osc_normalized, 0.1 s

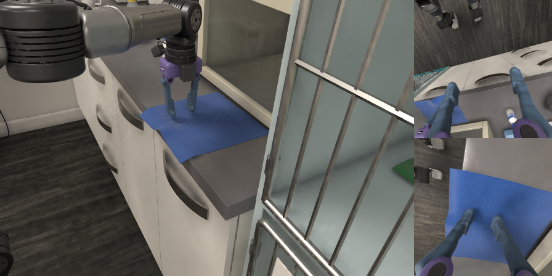R 652 -129 932, 1 0 -100, 100 0 1, 36. L 438 150 1077, 0 0 -100, 0 100 0, 100. Camera 350 -750 1322, 43 70 -57, 87 -49 5

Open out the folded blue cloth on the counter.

[-0.007, 0.004, -0.030, 0.003, 0.001, 0.006, 0.29, 0.000, 0.000, 0.000, 0.000, 0.000, 0.000, -1.00]
